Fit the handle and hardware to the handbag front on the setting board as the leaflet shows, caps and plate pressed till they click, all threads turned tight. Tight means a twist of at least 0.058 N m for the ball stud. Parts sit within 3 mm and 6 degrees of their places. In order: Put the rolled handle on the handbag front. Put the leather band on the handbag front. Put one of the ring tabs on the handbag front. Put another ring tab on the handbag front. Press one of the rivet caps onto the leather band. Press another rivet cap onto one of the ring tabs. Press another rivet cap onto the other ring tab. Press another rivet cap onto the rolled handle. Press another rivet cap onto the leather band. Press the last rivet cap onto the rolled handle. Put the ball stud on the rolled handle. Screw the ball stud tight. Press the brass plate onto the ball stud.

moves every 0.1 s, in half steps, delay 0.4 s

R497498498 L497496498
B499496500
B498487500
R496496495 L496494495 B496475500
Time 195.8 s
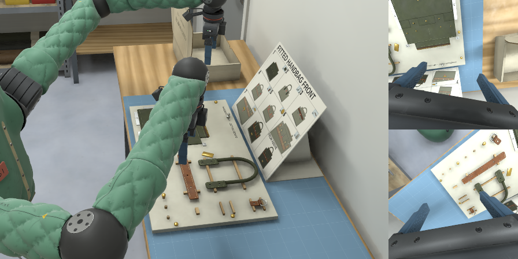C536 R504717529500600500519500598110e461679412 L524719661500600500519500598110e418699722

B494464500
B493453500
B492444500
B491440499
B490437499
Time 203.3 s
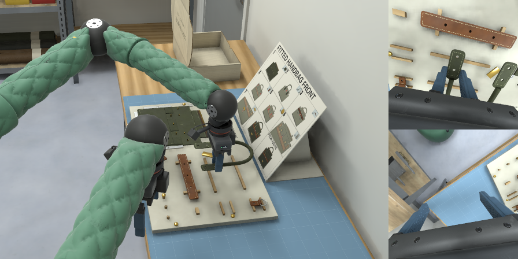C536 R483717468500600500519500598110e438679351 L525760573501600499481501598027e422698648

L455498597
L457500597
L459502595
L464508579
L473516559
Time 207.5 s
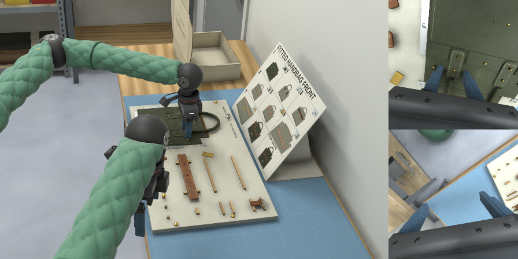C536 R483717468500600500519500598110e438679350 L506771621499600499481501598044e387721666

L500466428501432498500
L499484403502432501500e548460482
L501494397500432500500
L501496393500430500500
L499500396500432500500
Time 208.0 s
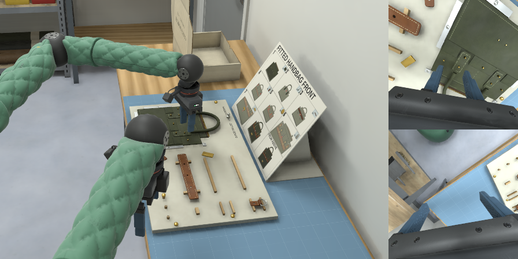C536 R483717467500600500519500598110e438679350 L506761610500600500439500579044e391718665

L500498395500430500500
L500500395498430499500e565456467
L500504406498438499500e557456468
L499504425498444499500e550470471
L498510446500454500500
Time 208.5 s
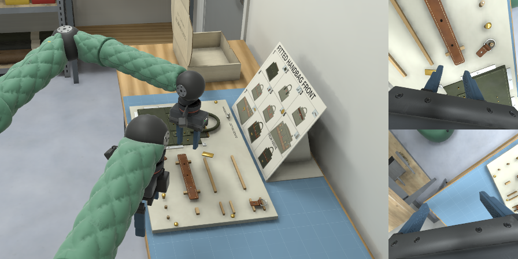C536 R483717468500600500519500598110e438679350 L506761581500600500403500525044e405709659

L498514460500468500500
L497510476498482499500
L498500489498492499500
hold
hold
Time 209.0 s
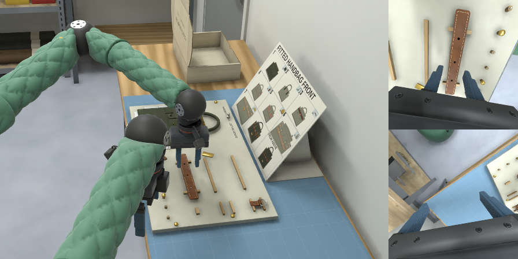C536 R483717468500600500519500598110e439679350 L506764566500600501401500485044e415701653

hold
L498506499
L498516499
L498520499
L498518499
L498512499
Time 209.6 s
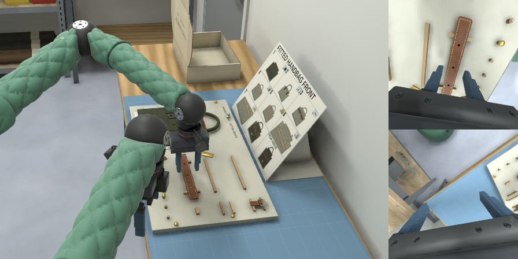C536 R483717467500600500519500598110e438679350 L506765564500600500402500481044e416702653

L498508499
hold
hold
hold
L497496498500500500460
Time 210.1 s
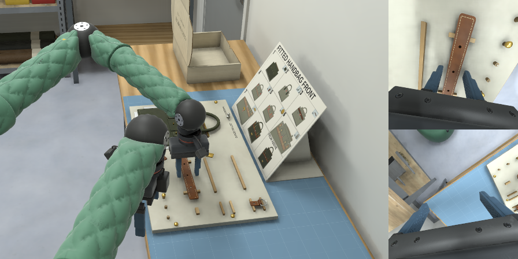C536 R483717468500600500519500598110e438679350 L507770565500600500402500481044e416703653

L497496498500500500460
L498496499500500500460
L498496499500500500473
hold
hold
L498490499
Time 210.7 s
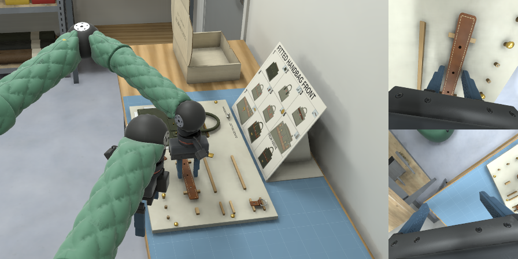C536 R483717468500600500519500598110e438679350 L507770565500600500402500481027e416703653

L498476499
L497462505e503486495
L493450514
L489454538
L484474571
L479488597
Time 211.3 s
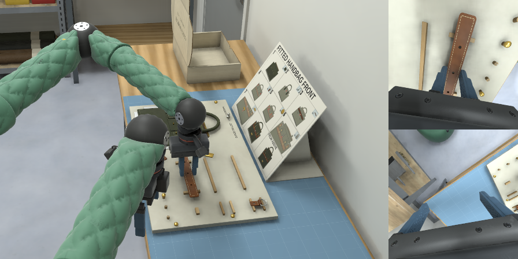C536 R483718468500600500519500598110e438679350 L506765566500600500402500481027e416702653

L477496603
L479498601502500501500
L480498599
L479496601
L479498601
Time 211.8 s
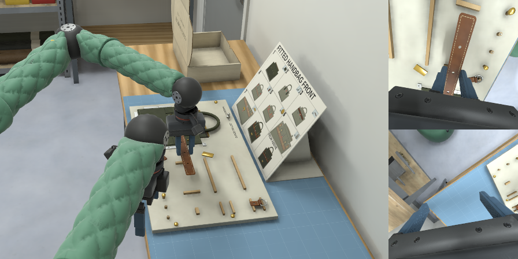C536 R483717468500600500519500598110e438679350 L503761585500600499402500481027e401711661

L479498601
L479500601
L479504589
L483512573e473526504
L488516550e486520500
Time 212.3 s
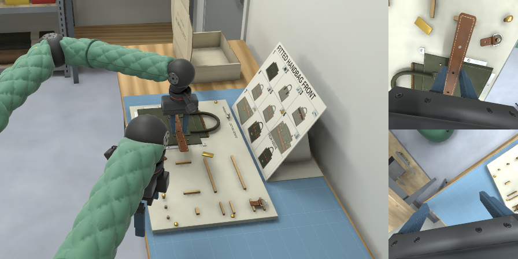C536 R483717468500600500519500598110e438679350 L497761616500600499402500481027e384723667

L492516533
L495510518
hold
hold
hold
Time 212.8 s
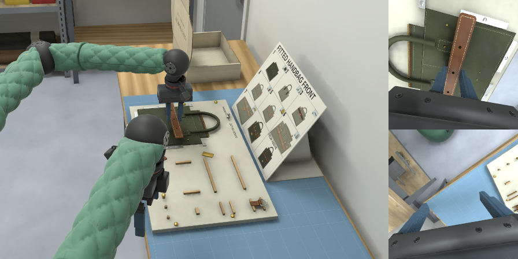C536 R483717468500600500519500598110e438679350 L494765632500600500402500481027e375730669

hold
L497504498
L497510498
L498510499
L498506499499500497500
L497504498
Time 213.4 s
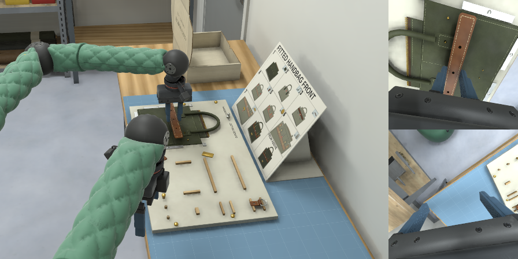C536 R483717468500600500519500598110e438679350 L494767632500600500402500481027e374730669

L497504498
L498504499
L498504499
hold
L497498498
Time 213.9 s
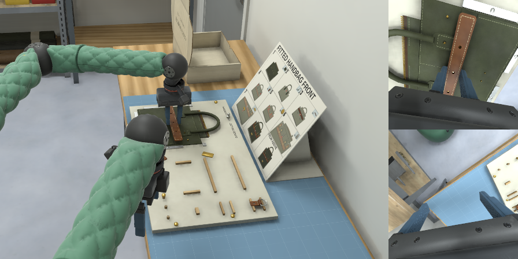C536 R483717468500600500519500598110e438679350 L494770632501600500402501481027e374731669

hold
hold
L498496499500500500510
L498496499500500500508
hold
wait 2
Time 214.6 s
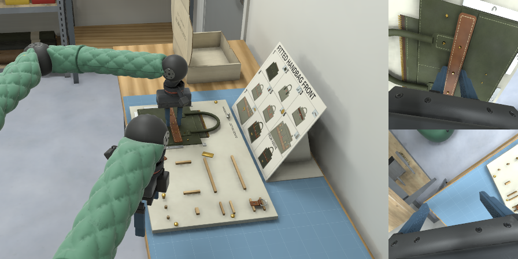C536 R483717468500600500519500598110e438679350 L494771632501600500402501481027e373731669

L498490499
L498484499
L497480498
L498476496500512500500
L498470496500532500500
L497470493500550500500
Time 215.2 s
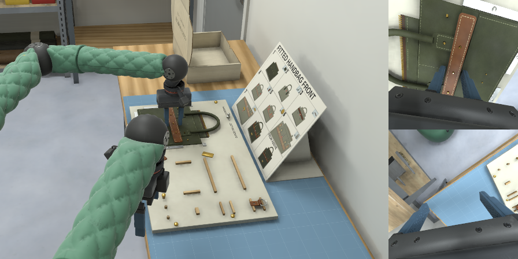C536 R483717468500600500519500598110e438679350 L494769632501600500402501481035e374731669

L496472488500562500500
L494474479500568500500
L493480474500570500500e517492497
L494488472500570500500e519494496
L494492470500570500500e517494497
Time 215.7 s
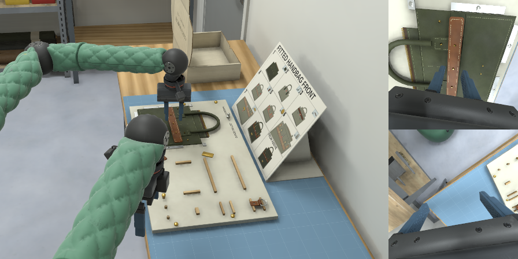C536 R483717468500600500519500598110e438679350 L494763631501600499401501516035e375729669

L492494468500570500500
L494496470500570500500
L494496470500570500500
L492496468500568500500
L492498468500570500500
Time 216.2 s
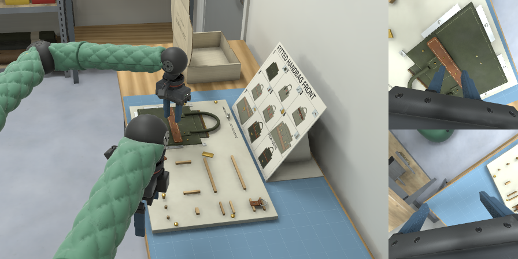C536 R483717468500600500519500598110e438679350 L493761623500600499432501573035e377729669

L494498470500570500500
L494496470500570500500
L492496468500570500500
L492496468500570500500
L494498470500570500500
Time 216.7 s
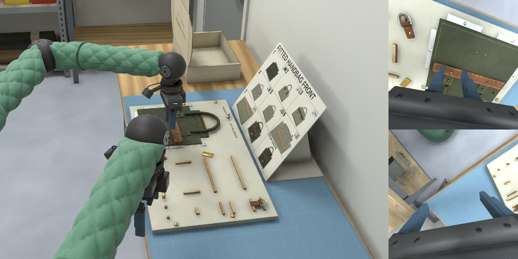C536 R483717468500600500519500598110e438679350 L492761616500600499486500599035e379727668

L494496470500570500500
L494496470500570500500
L492498468498570499500
L494496470498568499500
L494496470500570500500
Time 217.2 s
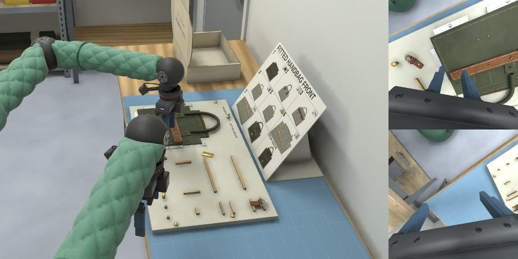C536 R483717468500600500519500598110e438679350 L490761607499600500556500583035e381724668

L492498468500572500500
L493498467500572500500
L494498470500568500500
L494500470500570500500
L494504470500570500500
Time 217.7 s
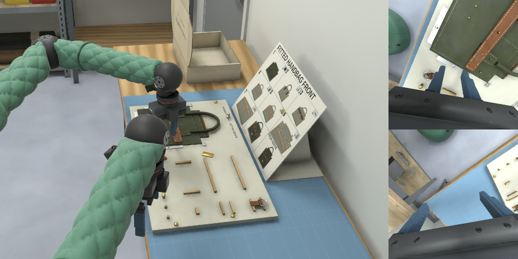C536 R483717468500600500519500598110e438679350 L489761600499600500593501536035e384722667

L494508470500572500500
L493510471500572500500
L494510477500566500500
Re506506509 L495510482498558499500e512488496
L494508487498546499500
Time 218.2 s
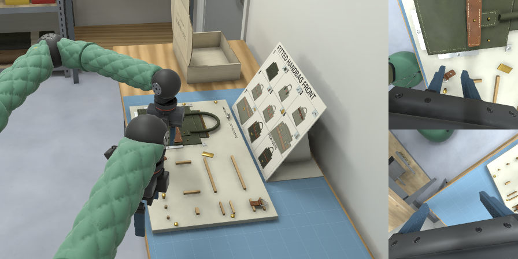C536 R483717468500600500519500598110e438679350 L488763591499600501593501464035e388720666

L496506488498542499500
L497502491500528500500
hold
hold
hold
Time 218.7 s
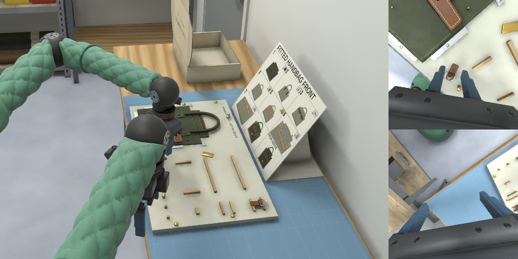C536 R483717468500600500519500598110e438679350 L487766587500600500569500427035e389719666

L498506499500502500497
L497516498501504498500
L497518498
L497518498498502499500
L497514501498504499500
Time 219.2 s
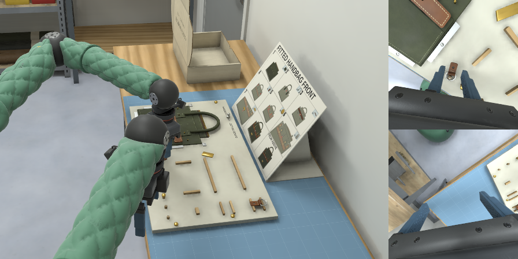C536 R483717468500600500519500598110e438679350 L487766586500600500562500422035e389719666

L497508501
L498502499
hold
hold
L497496498500500500468
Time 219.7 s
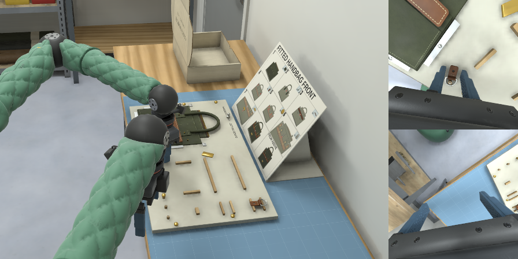C536 R483717468500600500519500598110e438679350 L487772586500600500560500420032e388720666

hold
hold
hold
L498496499
L498492499
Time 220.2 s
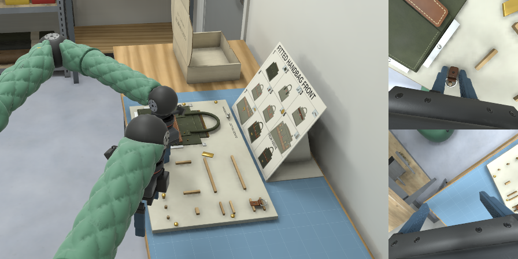C536 R483717468500600500519500598110e438679350 L487772586500600500560500420017e388720666

L498488499500498500500
L498482499500488500500
L498476499500474500500
L498468499500454500500
L500464500502440501500
L504466508502434501500
